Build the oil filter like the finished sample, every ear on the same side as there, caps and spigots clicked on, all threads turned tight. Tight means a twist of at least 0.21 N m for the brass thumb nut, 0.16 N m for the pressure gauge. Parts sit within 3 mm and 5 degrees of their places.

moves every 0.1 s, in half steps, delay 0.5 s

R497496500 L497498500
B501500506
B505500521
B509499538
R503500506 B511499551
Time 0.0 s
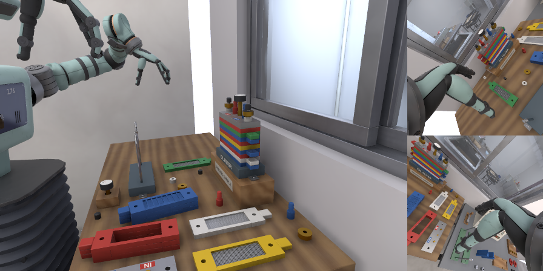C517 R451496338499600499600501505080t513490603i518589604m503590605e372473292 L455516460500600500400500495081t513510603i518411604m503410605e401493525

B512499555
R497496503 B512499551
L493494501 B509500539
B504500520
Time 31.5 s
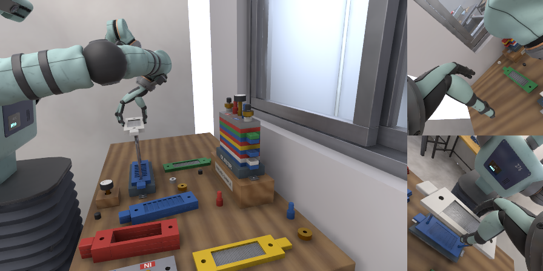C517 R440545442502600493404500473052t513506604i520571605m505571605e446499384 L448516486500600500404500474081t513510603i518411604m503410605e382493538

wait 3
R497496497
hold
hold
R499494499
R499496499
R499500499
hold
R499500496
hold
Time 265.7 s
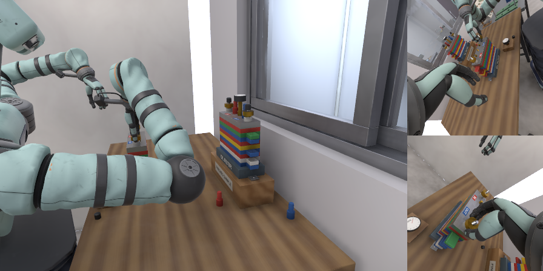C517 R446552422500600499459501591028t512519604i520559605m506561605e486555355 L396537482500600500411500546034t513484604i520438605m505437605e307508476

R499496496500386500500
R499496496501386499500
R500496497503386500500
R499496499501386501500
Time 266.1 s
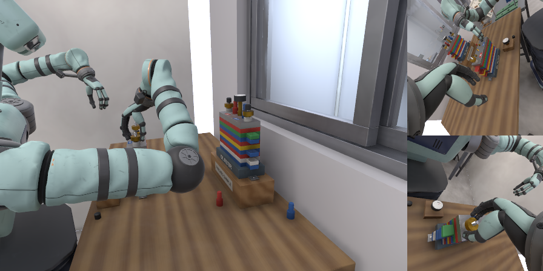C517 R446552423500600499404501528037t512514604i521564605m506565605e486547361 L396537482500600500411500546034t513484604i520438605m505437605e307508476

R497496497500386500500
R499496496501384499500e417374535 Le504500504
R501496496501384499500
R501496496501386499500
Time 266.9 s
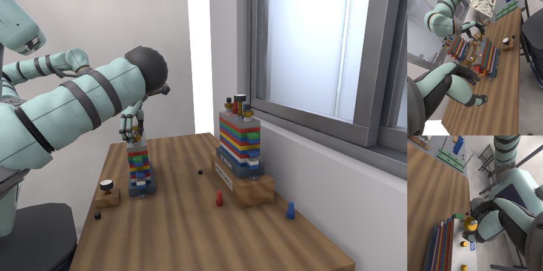C517 R446552423500600500488500401037t512514604i521564605m506565605e465499377 L396537482500600500411500546034t513484604i520438605m505437605e307508476

R497496497501388499500t500501501m499499500
R497496497501410499500t500505501i499496501m499495500
R500498497500446500500t500506500e523500477
R500498497500472500500t500506500i500495500m500495500
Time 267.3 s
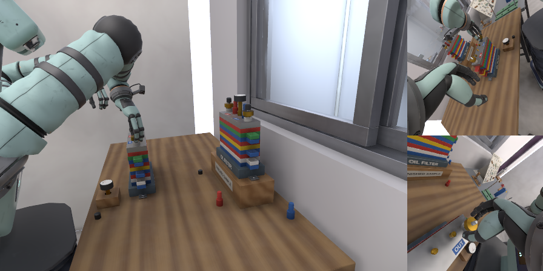C517 R446552422500600500569500427037t512514604i521564605m506565605e457487375 L396537482500600500411500546034t513484604i520438605m505437605e307508476

R499498499500486500500t500506500i500494500m500495500
R499496499500494500500t500505500i500494500m500495500
Rt500501500i500499500m500499500
Rt501508497i499496498m500496498
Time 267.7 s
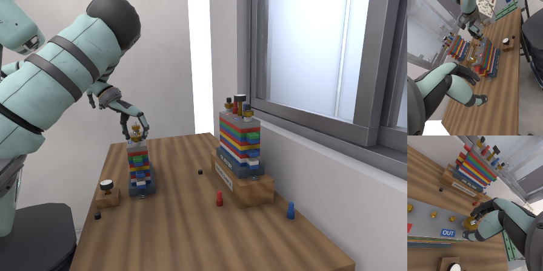C517 R446552422500600500599500485030t512518605i520562606m505561605e461483367 L396537482500600500411500546034t513484604i520438605m505437605e307508476

Rt502516495i499493498m500493497
Rt502520493i499490497m500491496
R500496497501508501500t502519494
R500496497501518501500
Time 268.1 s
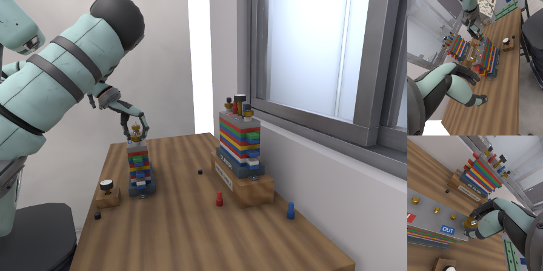C517 R446552422500600500600500492025t512521605i520559606m505558606e462483366 L396537482500600500411500546034t513484604i520438605m505437605e307508476

R500496497500532500500m500491497
R500496497500546500500
R500496497500566500500
R500496497500590500500
R500496497500604500500t504517495i498492498m500493498
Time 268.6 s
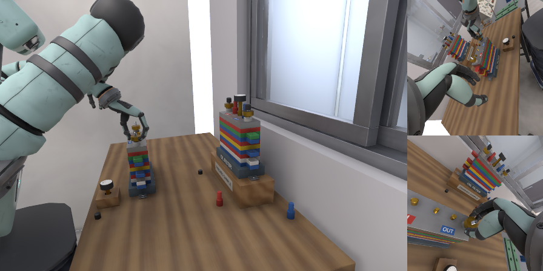C517 R446552422500600500599500485022t512522604i521557605m505557605e462484367 L396537482500600500411500546034t513484604i520438605m505437605e307508476

R500498497500608500500t505519494i498491498m500493497e503538531
R501498496501608499500
R501496496501608499500
R501498496501608501500
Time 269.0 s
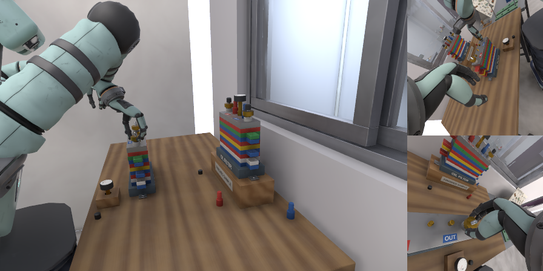C517 R446552422500600500580500440021t511523604i521557605m505556605e457486373 L395537482500600500411500546034t513484604i520438605m505437605e307508476

R501498496501608501500
R501498496501608501500e574586475
R500498494501608501500
R501498493501610501500
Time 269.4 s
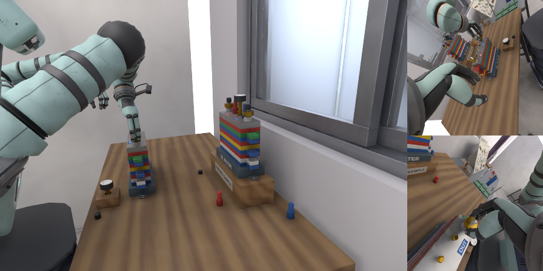C517 R446552423501600500510500401021t511522604i520557605m505556605e461494378 L396537482500600500411500546034t513484604i520438605m505437605e307508476

R500498494500610503500
R500498494500610503500
R499498493501610501500t506519494
R499498493501610501500e535572436
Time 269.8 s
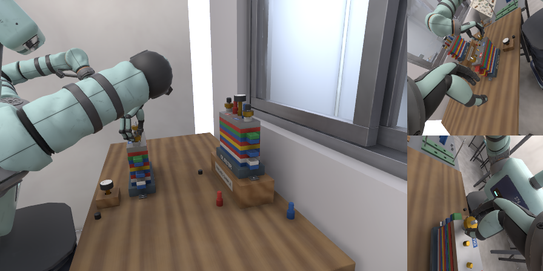C517 R446552423501600500435501424021t511522604i520557605m505556605e476511372 L396537482500600500411500546034t513484604i520438605m505437605e307508476

R499498493501608501500
R497498494501608501500
R497498494501608501500
R497498494503600500500t507519494e510518465
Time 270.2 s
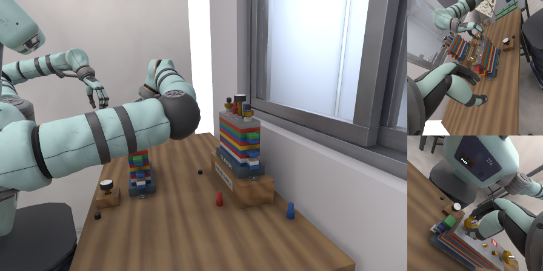C517 R446552423501600499400501496021t511522604i520557605m505556604e487529360 L396537482500600500411500546034t513484604i520438605m505437605e307508476

R497496494503586500500
R496498496503576500500e494536511
R496498496501568499500e476582549
R496496496501560499500t506517495m499493498e465588561
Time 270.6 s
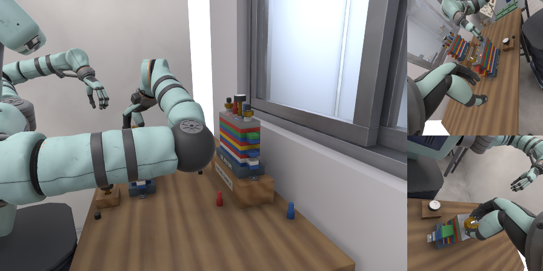C517 R446552423500600498429501571021t511523604i520557605m505556604e492537348 L396537482500600500411500546034t513484604i520438605m505437605e307508476

R494496497501538501500t503508498i499496499m500497499e472556542
R494496497501510501500t499500500i500501500m500501500
R496498496501490499500t500499500
R496498496500476497500t500499500i500502500m500502500
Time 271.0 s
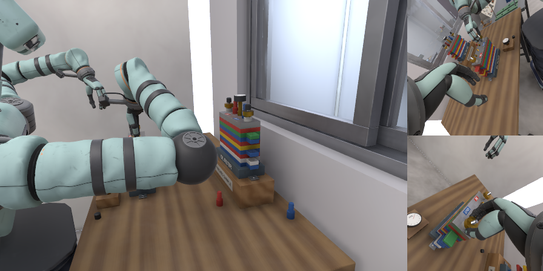C517 R447553423500600499481501598021t512523604i520557605m505556604e490546351 L396537482500600500411500546034t513484604i520438605m505437605e307508476

R496498496500446497500t501498500i500502500m500502500
R497496497500410500500t501496500i500504500m501504500
R500496497500390500500t501493500i500505500m501507500
R501498499500386500500m500505500e496484518
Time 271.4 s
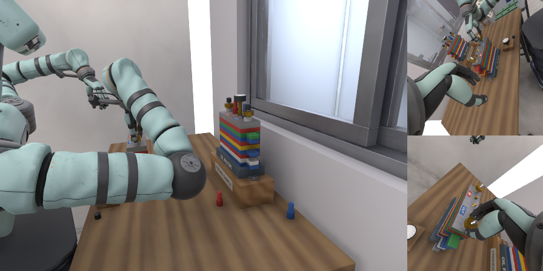C517 R446552423499600500494500600024t511521604i520559605m505557605e487553356 L396537482500600500411500546034t513484604i520438605m505437605e307508476

R501498499500386500500t501497500
R500496497500386500500
R499496496500386500500
R499496496503386500500
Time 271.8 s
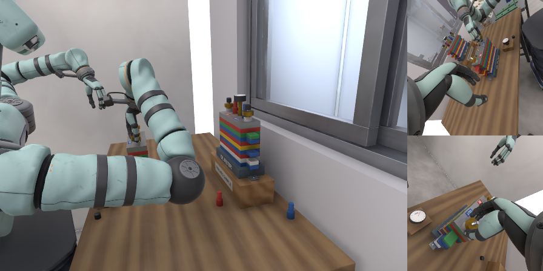C517 R446552422500600499439501579032t512517604i520563605m506562605e486555356 L396537482500600500411500546034t513484604i520438605m505437605e307508476

R500496497503386500500
R500496497500386500500
R497496497500386500500
R497496497501386499500
